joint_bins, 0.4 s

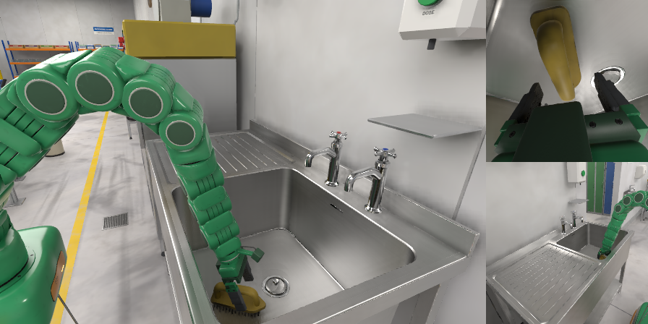R joints 2 16 10 30 -115 7 -50, 633 -113 70, 26 -19 -95, 58 81 0, 94. Camera 406 -640 704, 36 85 -37, 92 -39 0

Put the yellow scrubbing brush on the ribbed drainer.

128 128 128 128 128 128 128 146
